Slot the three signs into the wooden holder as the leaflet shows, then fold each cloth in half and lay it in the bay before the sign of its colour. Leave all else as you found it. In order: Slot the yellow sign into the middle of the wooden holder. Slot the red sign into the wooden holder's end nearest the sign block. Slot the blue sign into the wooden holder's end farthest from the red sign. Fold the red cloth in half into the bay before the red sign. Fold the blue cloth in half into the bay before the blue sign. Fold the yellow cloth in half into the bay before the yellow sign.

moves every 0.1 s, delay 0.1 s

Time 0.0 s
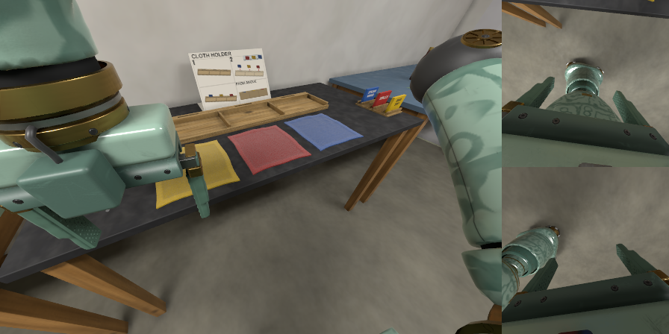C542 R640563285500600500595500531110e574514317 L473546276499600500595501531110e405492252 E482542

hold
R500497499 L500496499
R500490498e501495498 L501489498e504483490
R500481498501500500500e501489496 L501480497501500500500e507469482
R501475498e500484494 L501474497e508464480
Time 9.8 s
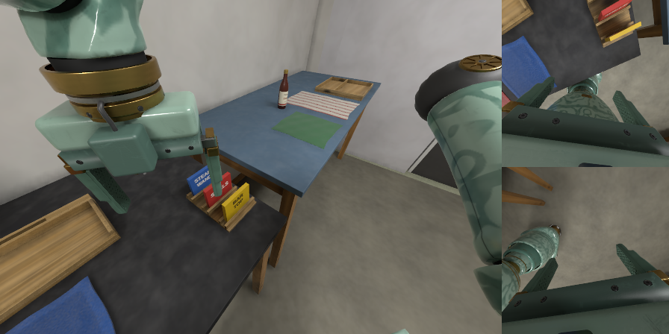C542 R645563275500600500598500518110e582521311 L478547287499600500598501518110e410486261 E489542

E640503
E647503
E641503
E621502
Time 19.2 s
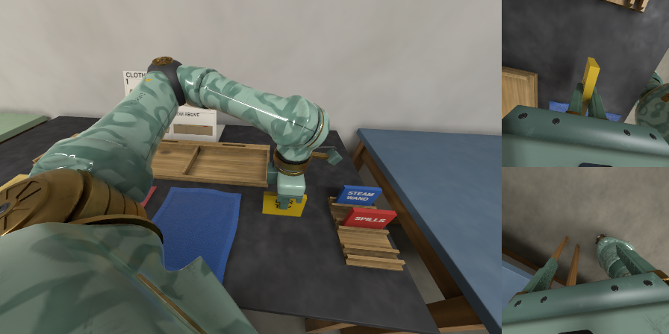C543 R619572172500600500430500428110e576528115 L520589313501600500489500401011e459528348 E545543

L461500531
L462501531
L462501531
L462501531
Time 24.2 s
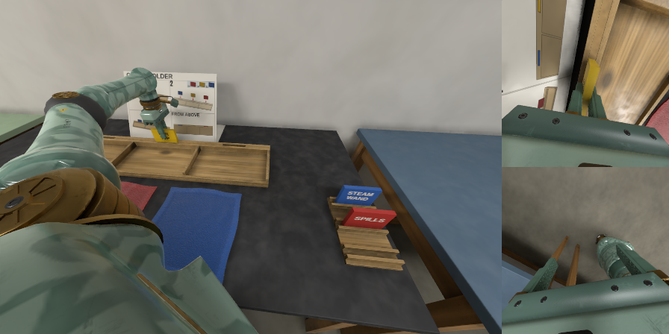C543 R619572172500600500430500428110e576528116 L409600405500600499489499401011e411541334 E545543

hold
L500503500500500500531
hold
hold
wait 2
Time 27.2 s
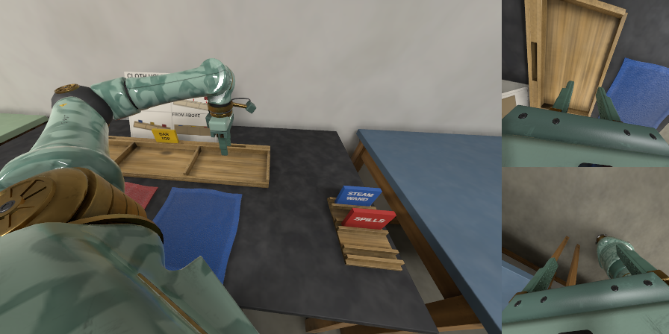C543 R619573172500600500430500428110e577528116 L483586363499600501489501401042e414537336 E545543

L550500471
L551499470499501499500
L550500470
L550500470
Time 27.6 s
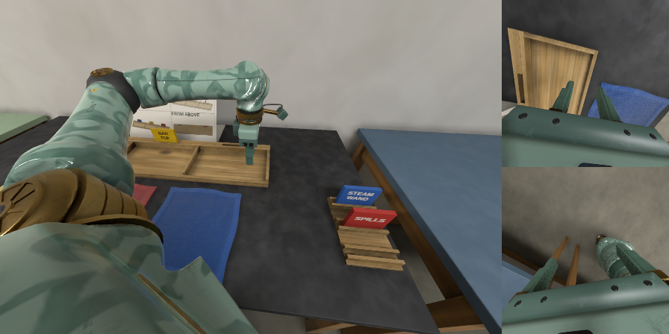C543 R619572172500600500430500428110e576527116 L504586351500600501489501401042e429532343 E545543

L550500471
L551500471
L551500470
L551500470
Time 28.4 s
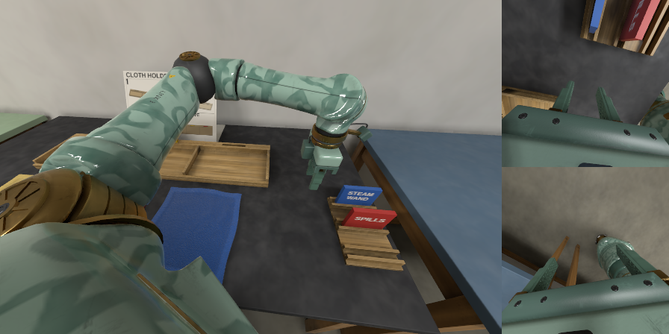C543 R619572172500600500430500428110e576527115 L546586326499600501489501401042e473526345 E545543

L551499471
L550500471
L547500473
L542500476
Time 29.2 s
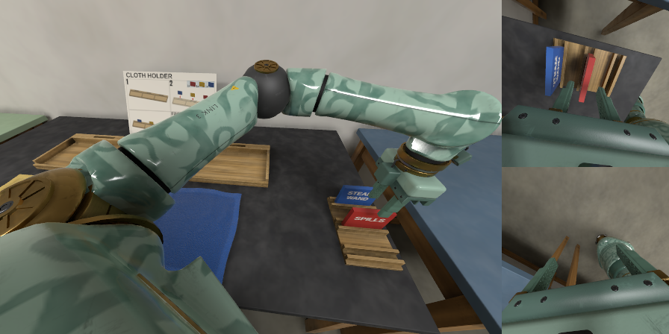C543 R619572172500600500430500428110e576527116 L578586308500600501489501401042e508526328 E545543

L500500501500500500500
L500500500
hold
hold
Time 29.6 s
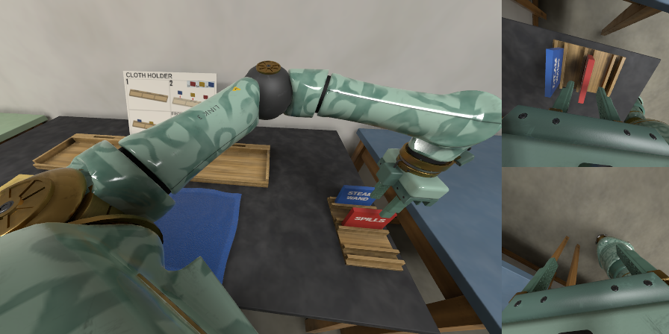C543 R619572172500600500430500428110e576527115 L579586308500600501489501401042e509526327 E545543

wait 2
L499503500
L499508500
L499516500499500500500
L499522500
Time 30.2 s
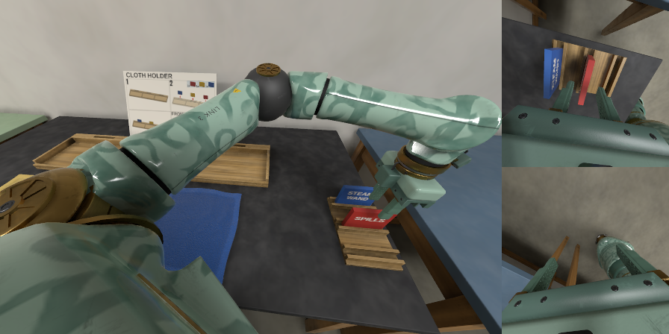C543 R619572172500600500430500428110e576527115 L578589308500600501489501401042e509527328 E545543

L499525500
L499525499
L499519499
L499511500500500499460
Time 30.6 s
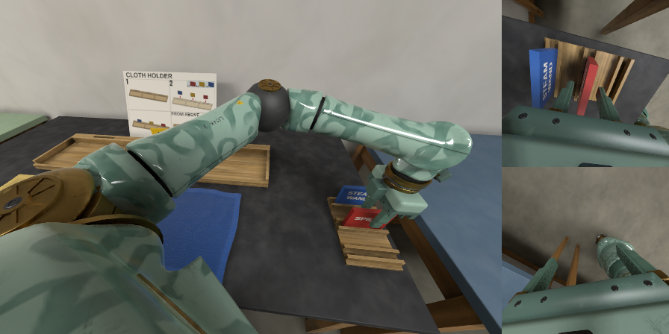C543 R619572172500600500430500428110e576527115 L578599308500600500489500401042e509534328 E545543

L499505500500500499460
L500502500500500500460
L500500500500500500487
hold
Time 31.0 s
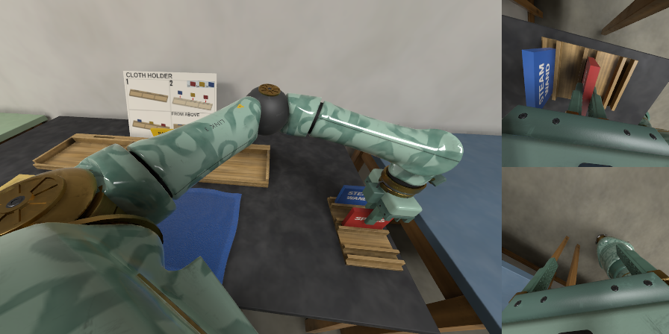C543 R619572172500600500430500428110e576527115 L578601308500600500489500401011e509536329 E545543

hold
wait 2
L500494499
L499487499
L495475500
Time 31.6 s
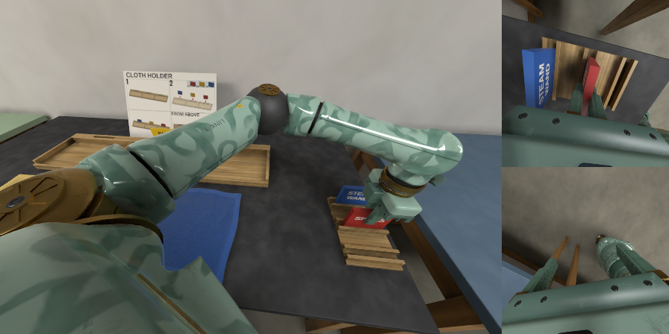C543 R619572172500600500430500428110e576527115 L578601308500600500489500401011e509535329 E545543

L487467501
L470473503
L453487505
L443497509
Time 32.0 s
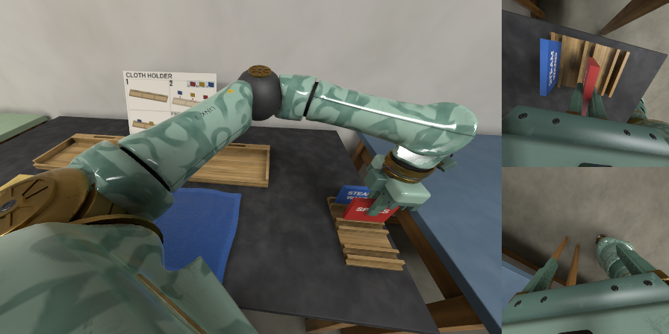C543 R619572172500600500430500428110e576527116 L572590308501600500489500401011e503528332 E545543

L443500512
L448500518
L453500525
L460501531
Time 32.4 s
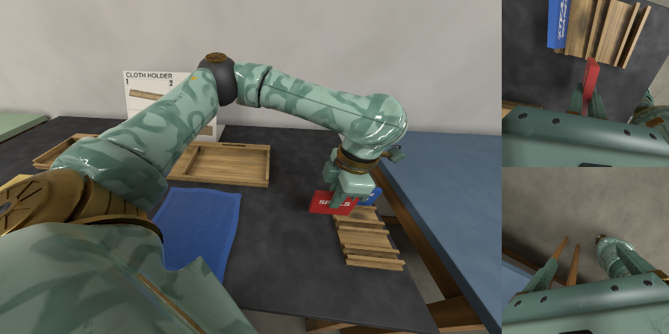C543 R619572172500600500430500428110e576527115 L550589313501600500489500401011e483526343 E545543

L466501535
L470502537
L472501538
L472501538
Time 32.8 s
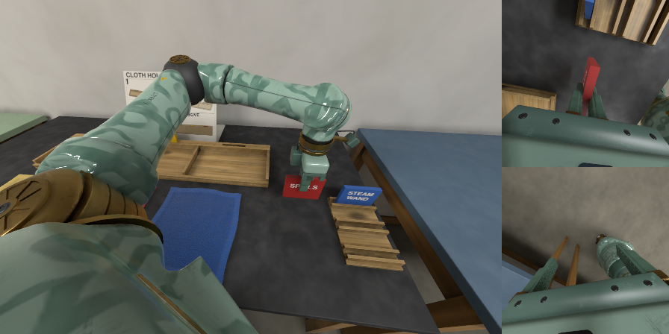C543 R619572172500600500430500428110e576527115 L536589327501600499489499401011e465528347 E545543

L471501539
L472501538
L473500538501499500500
L473500538
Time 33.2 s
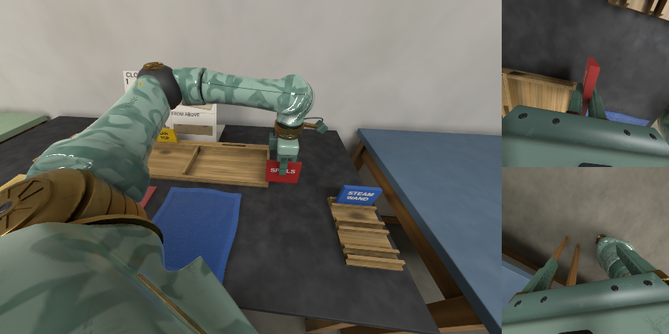C543 R619572172500600500430500428110e576527115 L524590343500600499489499401011e451531348 E545543

L472500538
L472500538
L473501538
L473501538
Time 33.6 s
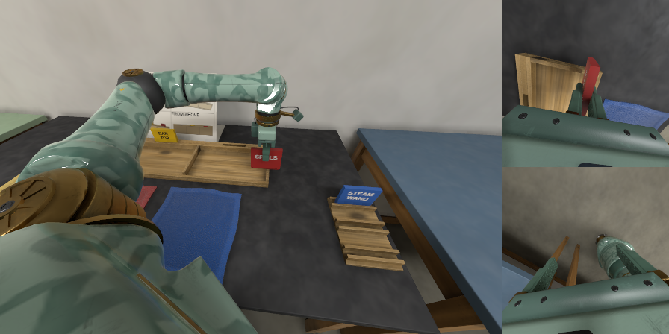C543 R619572172500600500430500428110e576527115 L512590359501600499489499401011e440534346 E545543

L472500538
L472500538
L472500538e493499498
L473500538
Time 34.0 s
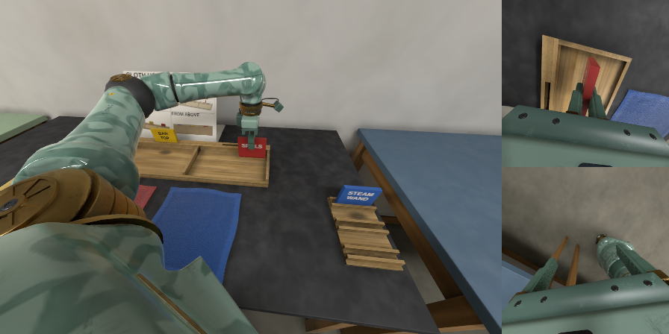C543 R619572172500600500430500428110e576527115 L501591375500600499489499401011e435536345 E545543

L473500538
L474501535
L477500532501499501500
L483500524
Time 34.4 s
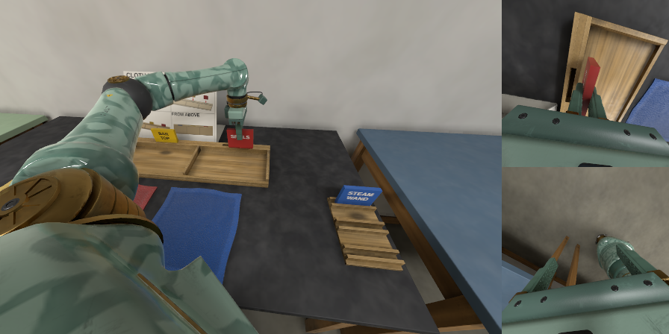C543 R619572172500600500430500428110e576527115 L490591391501600499489499401011e433536345 E545543

L490500514
L496499506
L499499502
hold
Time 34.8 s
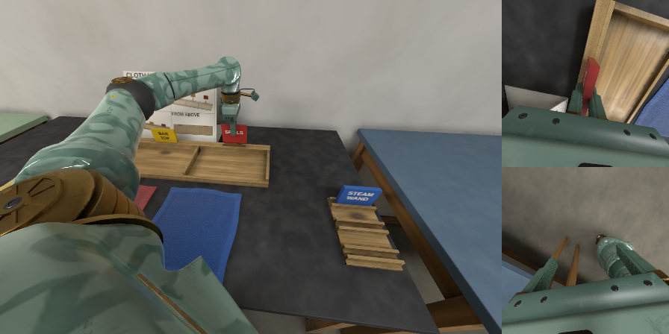C543 R619572172500600500430500428110e576527115 L484592398500600499490499400011e435537345 E545543

hold
hold
L498501499500501500500
L497503499
L497506499500501500500
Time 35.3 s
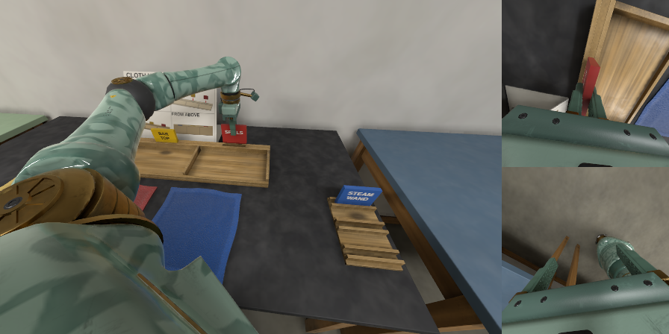C543 R619572172500600500430500428110e576527115 L484592398499600500489500401011e435537345 E545543

L498509499
L498511500500501500500
L499511500
L499513500
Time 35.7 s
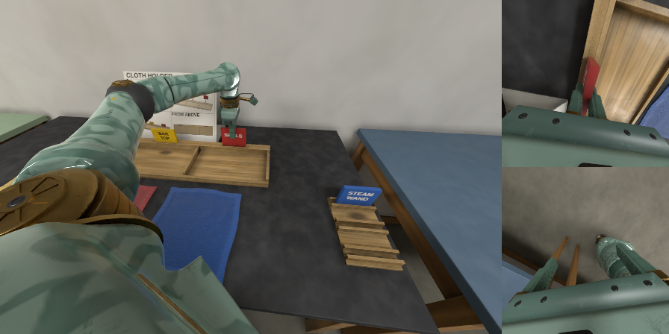C543 R619572172500600500430500428110e576527115 L483596398499600499488499401011e434538345 E545543

L500514500
L500510500
L501506500
hold
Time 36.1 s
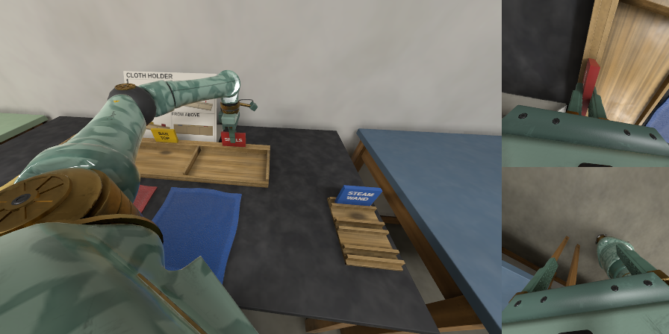C543 R619572172500600500430500428110e576527115 L483601398499600499488499401011e434540345 E545543

hold
hold
L500502500500500500531
hold
hold
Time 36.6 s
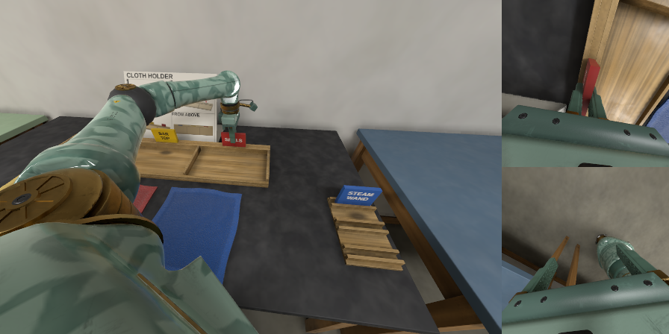C543 R619572172500600500430500428110e576527116 L483601398500600499488499401026e434540345 E545543

hold
L500495499
L500489499
L501478499
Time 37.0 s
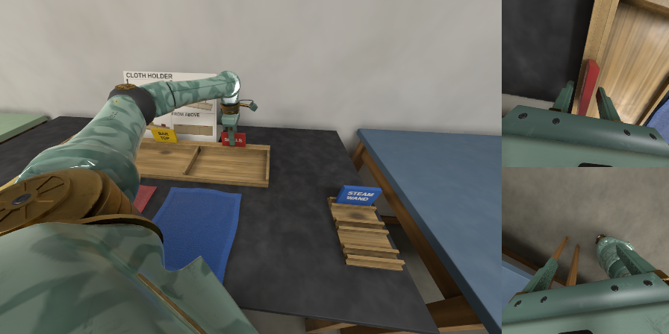C543 R619572172500600500430500428110e576527115 L483600398500600499488499401042e434540345 E545543

L502465497
L511464490
L527474479
L540487471e513490503
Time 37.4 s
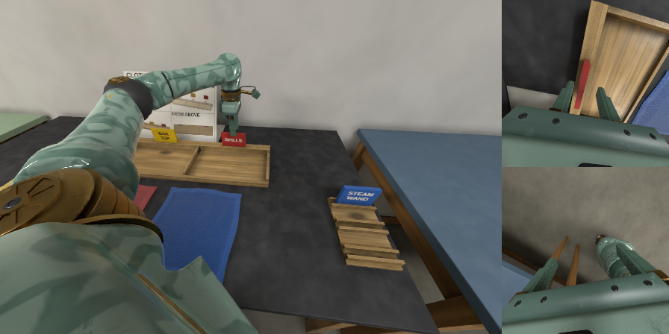C543 R619572172500600500430500428110e576527116 L487588395500600500488500401042e434537345 E545543

L545495467e517492504
L545499466e519494504
L545500465e522496504
L546500465e527494504
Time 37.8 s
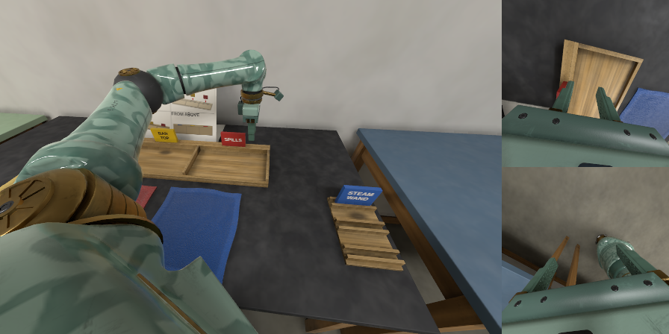C543 R619572172500600500430500428110e576527115 L505586381499600500488500401042e440533346 E545543

L546500466
L546500467
L546501466
L545500466
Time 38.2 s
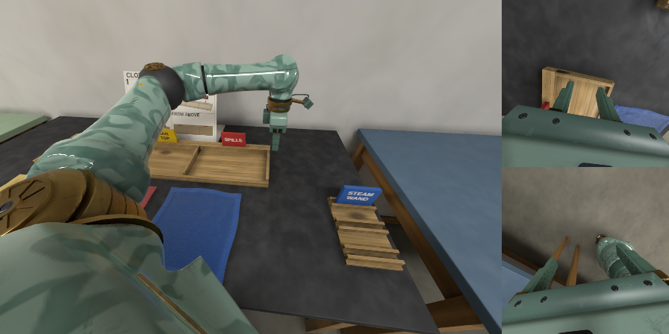C543 R619572172500600500430500428110e576527116 L525586367499600500488500401042e453531348 E545543

L546500466
L546500466
L545500466
L545500466
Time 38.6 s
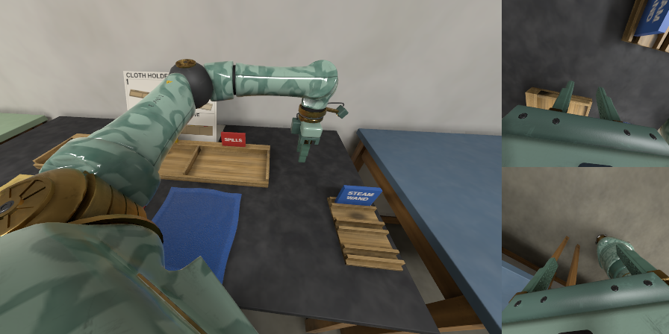C543 R619572172500600500430500428110e576527115 L544586353499600500488500401042e470529347 E545543

L546500467
L546500467
L546500466
L544500467
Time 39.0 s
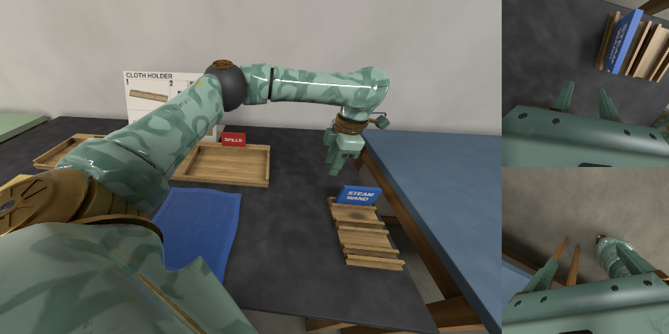C543 R619572172500600500430500428110e576527115 L563587339499600500488500401042e488528341 E545543

L540499470
L532499476
L522499484
L512500492
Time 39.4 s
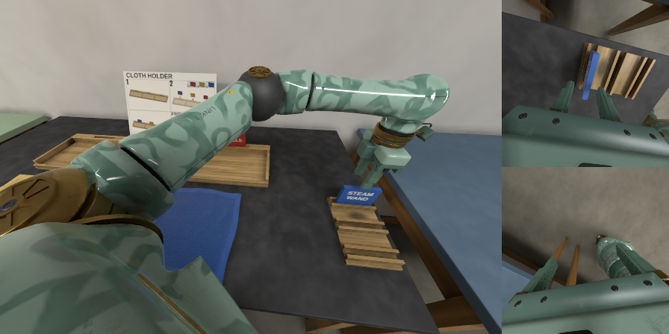C543 R619572172500600500430500428110e576527116 L579587328499600500488500401042e505529331 E545543

hold
L500499500500501499500
L499499500
hold
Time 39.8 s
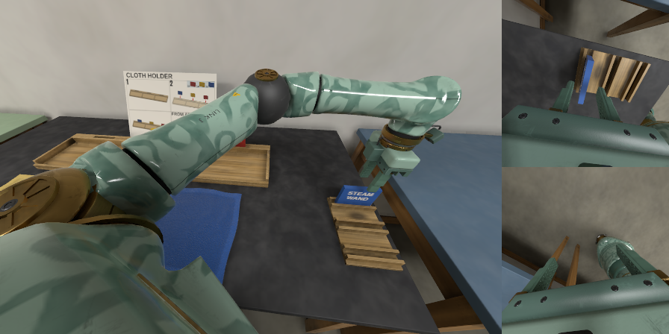C543 R619572172500600500430500428110e576527115 L581587326500600500488500401042e508530329 E545543

hold
hold
L499503500e500498500
L499508500
L499515500500499500500
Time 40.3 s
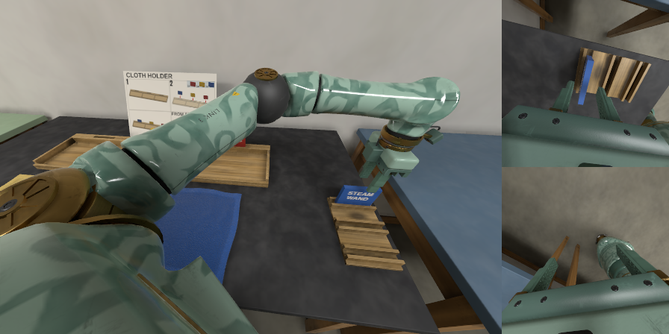C543 R619572172500600500430500428110e576527115 L581587326500600500487500401042e508529329 E545543

L499522501
L498526500
L498525500
L499518500
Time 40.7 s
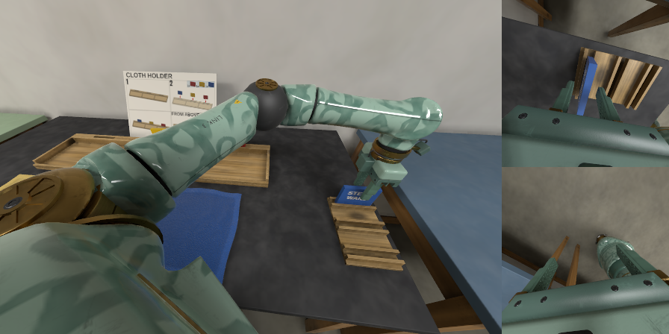C543 R619572172500600500430500428110e576527115 L580597326500600500488500401042e508533329 E545543

L499512500500499500460
L500506500500499500460
L499503500500500500463
hold
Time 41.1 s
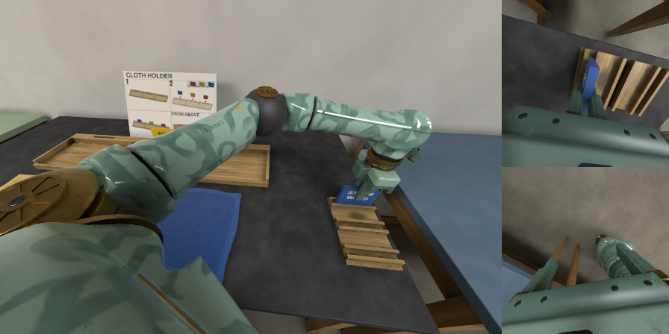C543 R619572172500600500430500428110e576527115 L580601327500600500489500401011e508537330 E545543

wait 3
L499495500
L499487500
L495474501
L489467503
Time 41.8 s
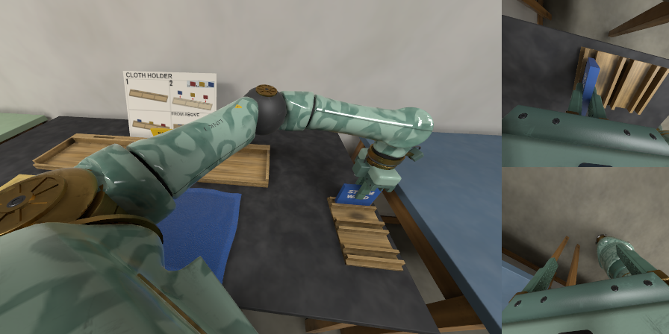C543 R619572172500600500430500428110e576527115 L580599327500600500489500401011e508536330 E545543

L475474508
L462487514
L455496517
L454499518
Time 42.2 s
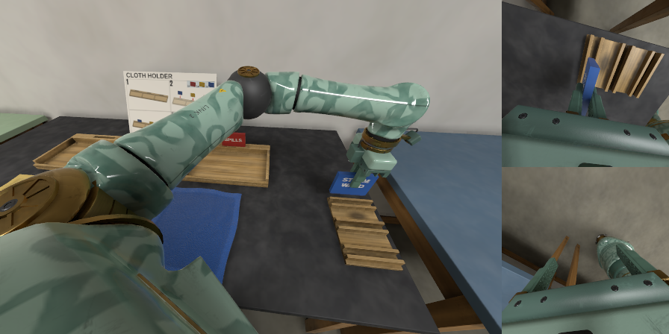C543 R619572172500600500430500428110e576527116 L571590330501600501489501401011e498529336 E545543

L455500517e457495518
L455500517
L455500517
L455500517
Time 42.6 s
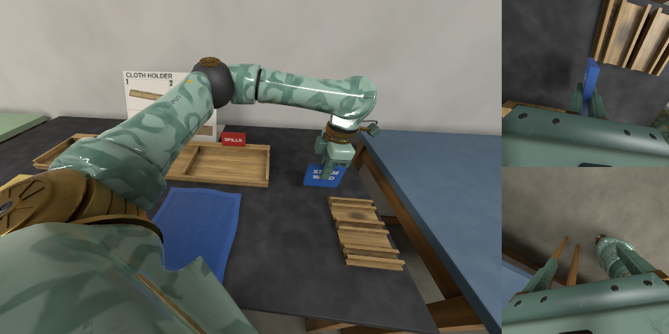C543 R619572172500600500430500428110e576527115 L552589337501600500489500401011e480528344 E545543

L455500518
L454500518
L454500517
L455500517
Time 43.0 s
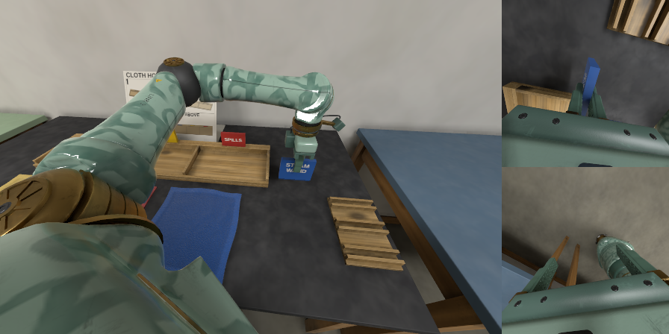C543 R619572172500600500430500428110e576527115 L534589344501600500489500401011e461529348 E545543

L456500517
L455500518
L455500517
L455500517
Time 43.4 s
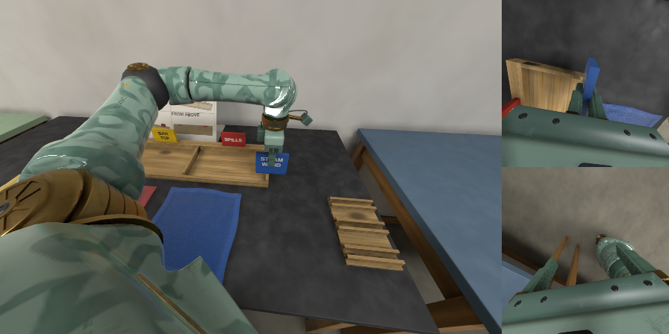C543 R619572172500600500430500428110e576527115 L516589351500600500489500401011e443531347 E545543

L456500517
L456500518501499500500
L455500518
L456500517
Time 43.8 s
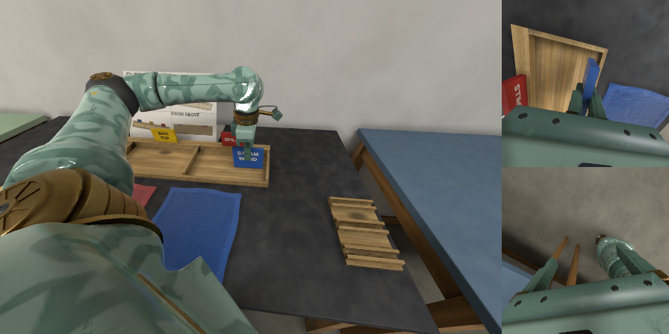C543 R619572172500600500430500428110e576527115 L497589359501600500489500401011e426535342 E545543

L456500517
L456500517
L456499517
L456499517
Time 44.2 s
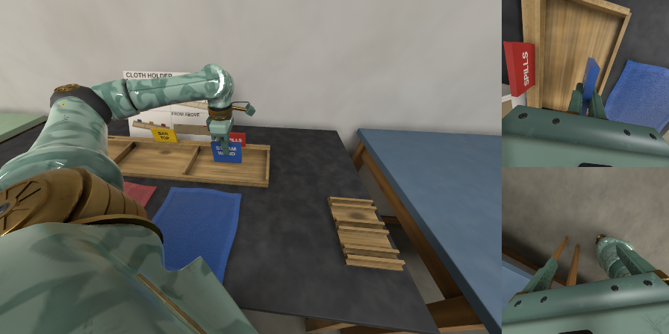C543 R619572172500600500430500428110e576527115 L478590366501600500490500401011e412538334 E545543

L456500517
L456500517
L456500517
L455500517
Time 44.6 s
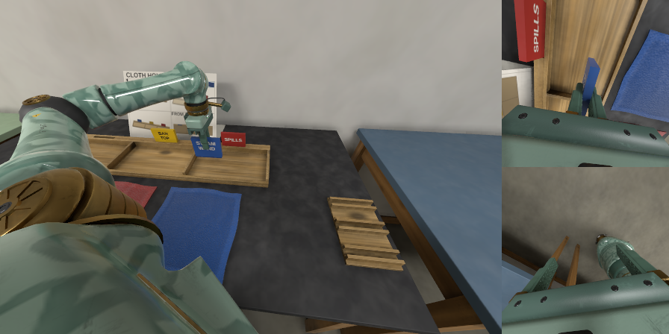C543 R619572172500600500430500428110e576527115 L460590373501600500489500401011e403540327 E545543

Re500500500 L455500517e489508488
L456499517
L457499518
L456500517
